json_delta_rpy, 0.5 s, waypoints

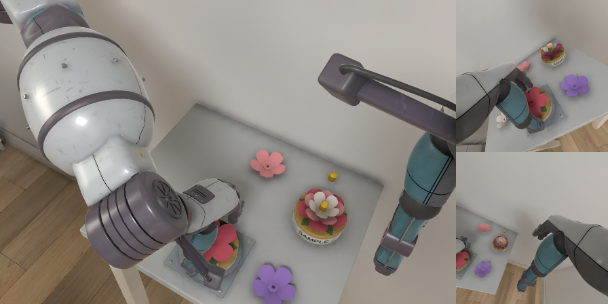R 592 -413 1141, 0 0 -100, 100 0 0, 119, tips 21 -14 152, 30 130 154, 6 130 155. L 549 -192 857, 1 0 -100, -99 -12 -1, 94, tips 22 -1 153, 30 -115 155, 6 -115 154. Camera 310 -382 1459, 52 36 -77, 61 -79 4

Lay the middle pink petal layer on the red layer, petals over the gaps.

{"right": {"position": {"x": 0.0, "y": -0.1, "z": -0.1}}, "left": {"position": {"x": 7.6, "y": 1.0, "z": 19.8}, "rotation": {"roll": 0.0, "pitch": 0.0, "yaw": -2.0}, "thumb": {"thumb_x": 0.1, "thumb_y": 0.4, "thumb_z": 0.0}, "index": {"index_x": -0.1, "index_y": 0.3, "index_z": -0.1}, "middle": {"middle_x": 0.1, "middle_y": 0.4, "middle_z": 0.0}}}
